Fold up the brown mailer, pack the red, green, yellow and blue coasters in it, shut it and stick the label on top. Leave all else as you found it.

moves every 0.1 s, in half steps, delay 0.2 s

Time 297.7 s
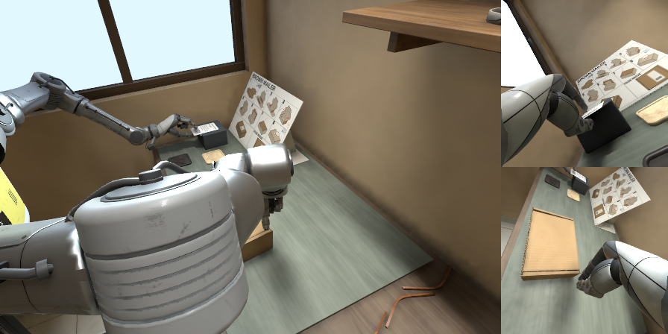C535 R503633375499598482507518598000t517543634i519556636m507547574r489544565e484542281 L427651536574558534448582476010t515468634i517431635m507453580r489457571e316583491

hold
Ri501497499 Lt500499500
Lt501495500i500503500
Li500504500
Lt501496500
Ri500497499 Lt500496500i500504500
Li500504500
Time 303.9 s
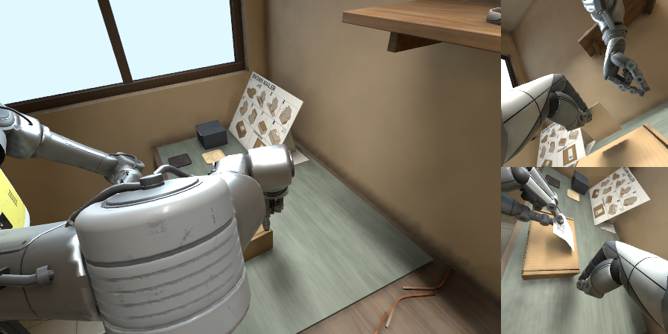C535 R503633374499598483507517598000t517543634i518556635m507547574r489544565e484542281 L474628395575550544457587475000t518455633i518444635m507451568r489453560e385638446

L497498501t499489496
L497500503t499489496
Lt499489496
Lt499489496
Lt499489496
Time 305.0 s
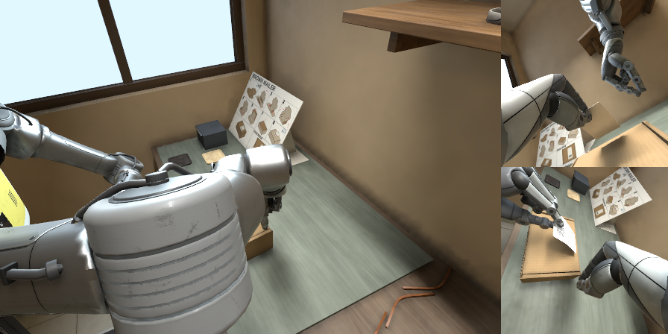C535 R502634377499598483507518598000t517543634i518556635m507547574r489544565e484543282 L474630396575550544457587475000t518455633i518444634m507451568r489453560e384639446

R463518552e505516553 L484528492501500498500t498489496
R459520557e504516557 L480530490501500496500t498489496
R459522557e502518556 L480530490t498489496
R462522554 L482530491501500496500t498489496
R467520547 L486530492t498489496
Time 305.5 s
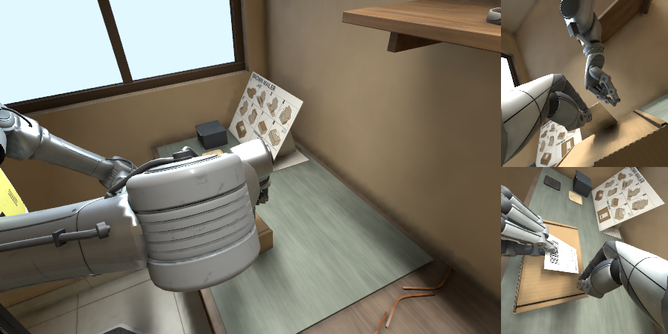C535 R493640391498598482508518598000t517543634i518556635m507547574r489544565e485546295 L471638394575548544459588475000t518455633i518444634m507451568r489453560e380642445

R471520536 L490526494501500496500t498489496
R479518522i501496499 L491520495t498489496
R489516511 L493514495t498489496
R494514504 Lt498489496
R497512501 L496502499t498489496
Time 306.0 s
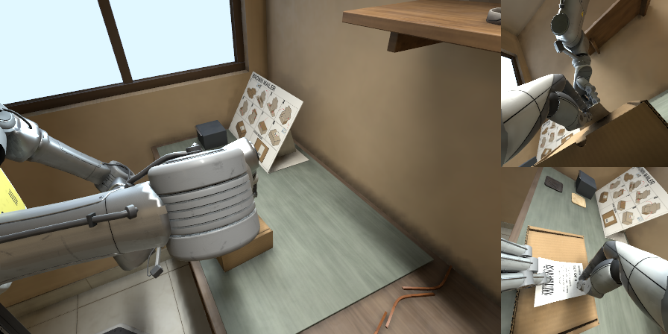C535 R487645401498598482508518598000t517543634i519556636m507547574r489544565e485552305 L468645393577546545461589476000t518455633i518444634m507451568r489453560e376645443

R498512499i500497499 L498500499t498489496
R496510499 L498500499t498490496
R496504499 Lt498490496
Lt498489496
Lt498489496
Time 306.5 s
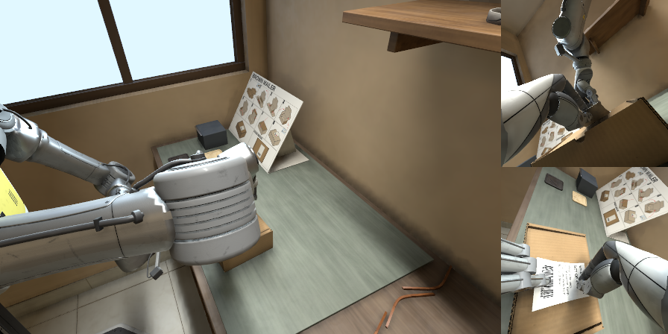C535 R486649402499598482508518598000t517542634i518555635m507547574r489544565e486555306 L468646393577546545461589476000t518455633i518444634m507451568r489453560e376646442

Lt498489496
Lt499494498i501507497
Lt500499500i500501500
Lt500501500i500499500
hold
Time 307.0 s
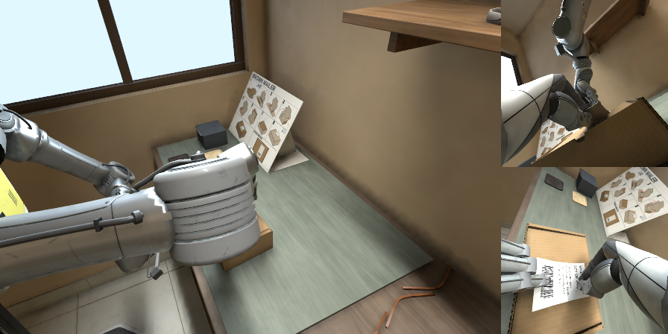C535 R486649402499598483508517598000t517542634i518555635m507547574r489544565e486555306 L468646393577546545461589476000t518456633i518444634m507451568r489453560e376646442

Lt500501500i500499500
Ri501498499 Lt500501500i500498500
Lt499505500i499495500
Rt501503499 Lt499509500i499492500m500501505r500502505
Lt498511501i499492501m500501504
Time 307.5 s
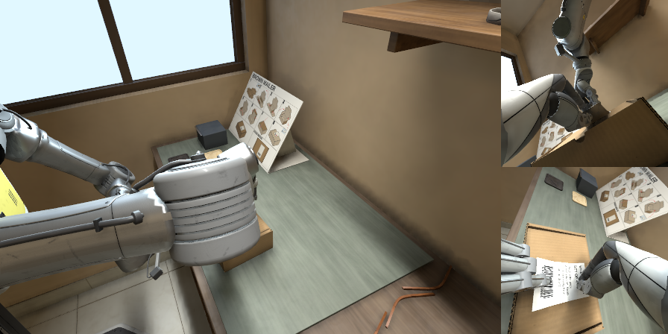C535 R487649402499598483508517598000t517543634i519555635m507547574r489544565e486555306 L468646393577546545461589476000t517457633i518442635m507452568r489453560e376646442

Lt498510501m500501508r500501506
Lt498508501m500500505r500501506
Lm500499504r500501505
L496498499m500500502r500501504
L494496498m500500502
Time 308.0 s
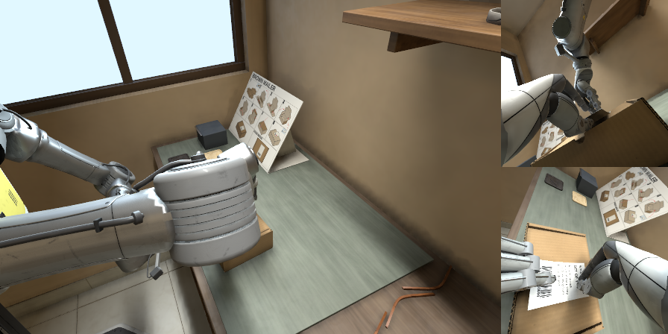C535 R486649401499598483508518598000t517543634i519555635m507547574r489544565e486555306 L468646393577546545461589476009t516468634i517433636m507453576r489456569e376646442

L490494494m500500502
Rt501502499 L477490487m500500502e500500500
Ri500499500 L469490482t500501501m500500502e490508494
L469488482e472522483
L468486494t500498500i499499500m500500501e461522489
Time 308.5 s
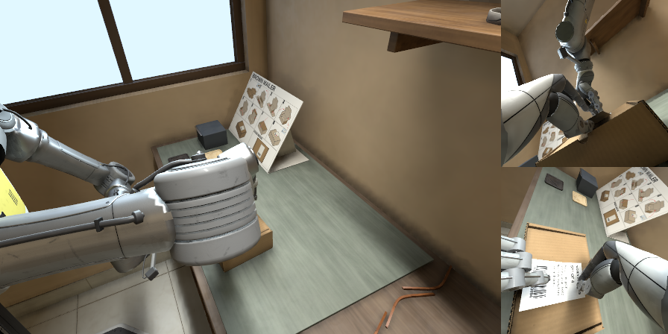C535 R486649402498598482508518598000t517542633i519555635m507547574r489544565e486555306 L465645391577546545460589476013t515472634i517433636m507453579r489456571e375646442

L466482521t500497500
Ri500498499 L471482549499502502500t501497500
L478482564498502506500t501497500
L487484574497502507500t500497499
L495488580494502510500
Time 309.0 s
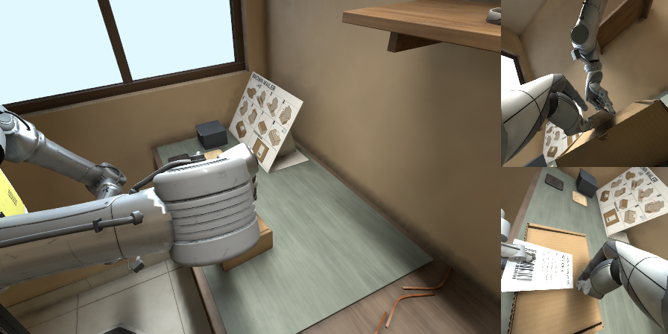C535 R486649401498598483508518598000t517542633i519555635m507547574r489544565e486555306 L457641396576548544459588476010t515469635i516432636m507453580r489456571e367648445

L501490582492502514500
Rt499495500i499504501m499500507r500499506 L504494579492502516500e487442572
Rt499498501i499503501 L510500570491502518500
L516508560488502519500
Ri500502501 L518516543489500517500
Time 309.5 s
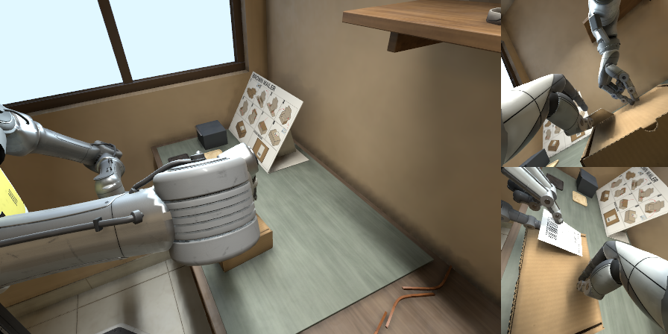C535 R486649402498598482508518598000t517540633i519555635m507547577r489544569e486555306 L457640417571559539448581472008t516466634i516432636m507453580r489456571e360636464

Rt501503500i500501501 L516522530492500514500
Rt501503500 L513524516496500511500
Rt501504500 L504526506
Rt501504500i500501500 L500520500
Rt501503499i500498499m500500499 L498510499t500501501
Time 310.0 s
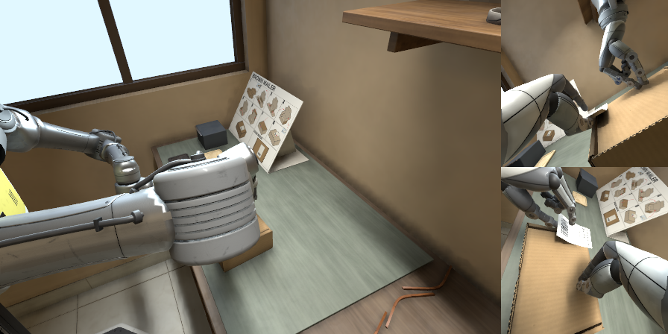C535 R486649402499598482508518598000t517541635i519555636m506547581r489543571e486555306 L461646426563570534438571467008t516466634i516432636m507453580r489456571e359628471

Rt501504498i500495498m501500497r500500498 L498506499499500502500t499505502
Rm501500496r500500497 L500504500t499507502
Rr500500497 Lt498509502
Ri501496499m500500497r500500497 Lt498510502
R499494497m500500497r500501497 L500500500t499506501i501504500
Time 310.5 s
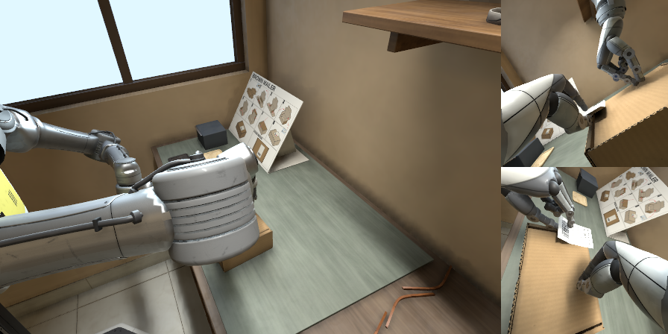C535 R486649402499598482508518598000t517542634i518555635m507547577r489544569e486555306 L461647426562571533438570466002t517461633i516432636m507453580r489456571e359628471

R499480497 L500496500t499505501i501505500
R508468490 L500492500t499504501i500506500
R525462469e499468474 L498488499i500506500
R537460448e499466457 L496486499i501506500
R543464437e498468448 L497482497i501506500
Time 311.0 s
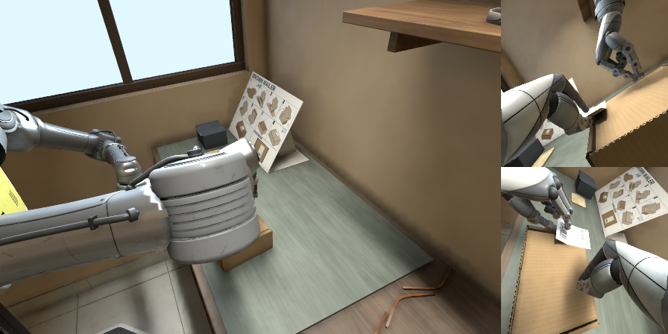C535 R488645400499598482508518598000t517542634i519555635m507547574r489544566e486552305 L461646426562571533437570466003t516464634i517437636m507453580r489456571e359628471

R544472431 L500474494502500494500t500498500i500503499
R546478430 L502458490508498486500t501493498i501506497m500500499r500500499
R538486440t501503499i501497499 L501448485512496481500t501488497i502510495m500500496r500500497
R519492467 L504446478512496479500t501487496i502510495
Ri500497499 L508450467512498481500t500490497m500500497r500500497
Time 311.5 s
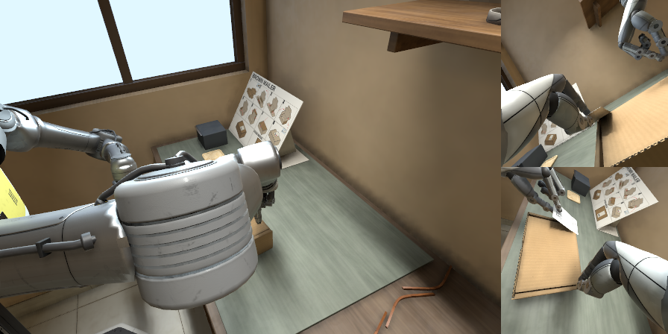C535 R500637383499599483508517598000t517542634i519555635m507547574r489544566e485545290 L461639425566566536442575468000t517462633i518447635m507453579r489456571e360627471

L514460458508498484500t500491497i501510496m500500497r500500497
L518470447507498488500t500491497i502510496m500500497r500500497
L522480438505500491500t500491497m500500497r500500497
L526488431505500493500t500490497m500500497r500499497
L528496432t500490497m500500497r500499497e556520444
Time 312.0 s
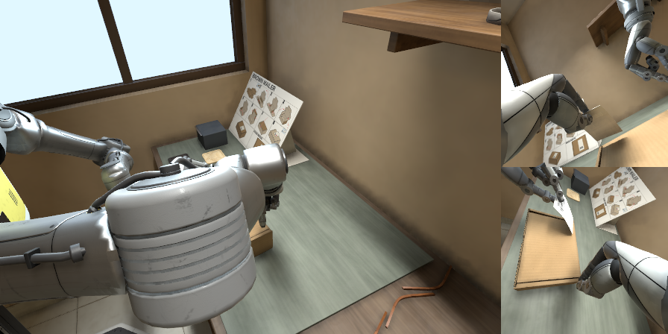C535 R501637381498598482508518598000t517542634i518555635m507547574r489544566e485545287 L465628415573553542454585474000t517459633i519447634m507453574r489456566e369633464

L527502435501500498500t500490497m500500497r500499497e550516446
L527504442t501490497i501510496m500500497e543514448
L520506452t501490497m500499497r500499498e531512458
L509502476t501490497
Lt501490497i501511495r499498499
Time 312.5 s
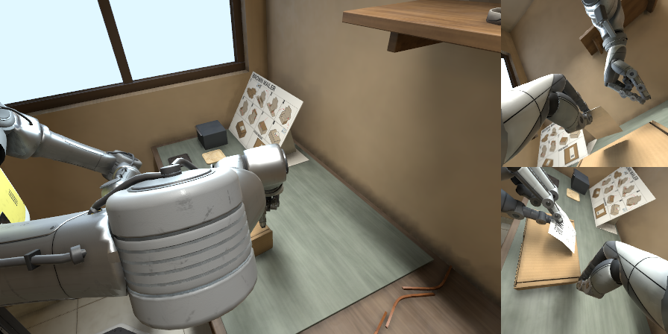C535 R501637381498598482508518598000t517542634i518555635m507547574r489544566e485545287 L473628398575550543456586475000t517459633i520447634m507452569r489455562e382638449

L496498500t501490497
Lt501490496
Lt501489497
L498498499499500497500t501489497
L499502497493490495500t501489497
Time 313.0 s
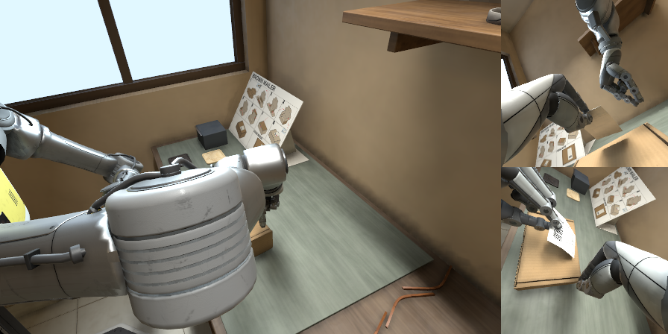C535 R501637381499598482508518598000t517542634i518555635m507547574r489544566e485545287 L474628396575551543456586475000t517459633i519447634m507452568r488453560e384639446

R495500502 L500506496486478491500t501490496e496536443
R491500507 L502512494485478490500t501490496e489544434
R489502513 L500516496488484491500e483538444
R483506523 L495524496493490495500e472534455
R477510532 L491528496e463534462
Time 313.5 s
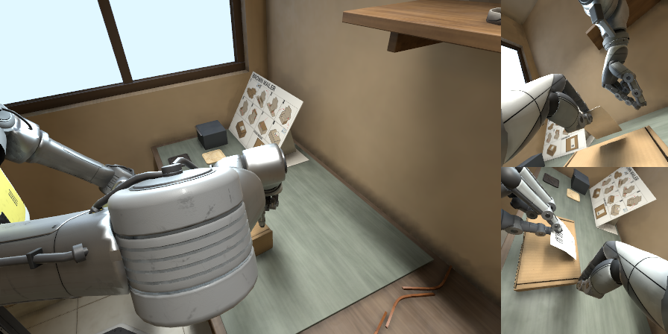C535 R500637382499598483508518598000t517542634i518555635m507547574r489544566e485545287 L474630395572550548465586462000t517459633i519447634m507452568r488453560e383645437

R472512541 L485530494501498498500e464526476
R467516547 L480532490501500496500
R464518550 L478534490502500494500
R462522550e500520551 L480536490
R466522545i501498499 L484534492503500497500
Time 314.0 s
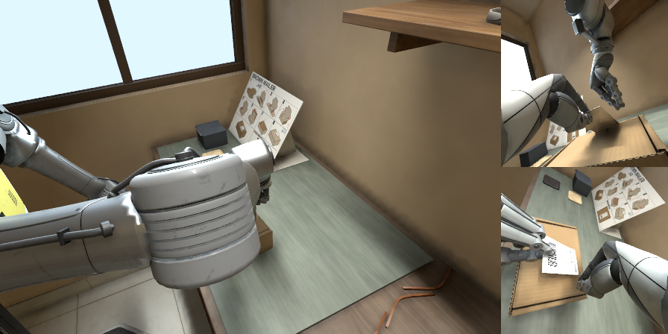C535 R494641392498598482508518598000t517542634i518555635m507547574r489544566e486547296 L471638393572549550469586460000t517459633i519447634m507452568r488453560e374653429

R473522537 L488528493
R481520523 L491520496501500498500
R487516512 L494514498501500498500
R494512504i500497499 L496506499
R497512501
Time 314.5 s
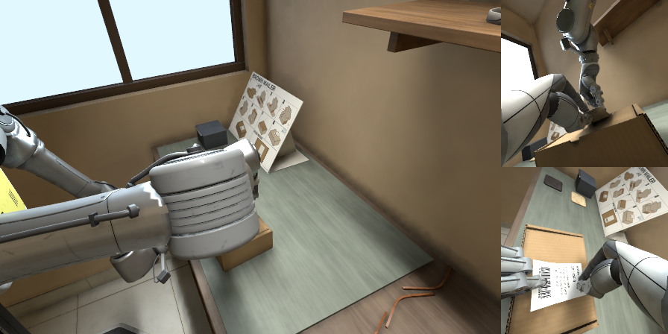C535 R487647401498598482508518598000t517542634i519555635m507547574r489544566e485552306 L468646392573546550471587461000t517459633i519447634m507452568r488453560e370655427

R498512499 L498500499
R498510499
R497510497
R497510497 L498500499
Ri500499500
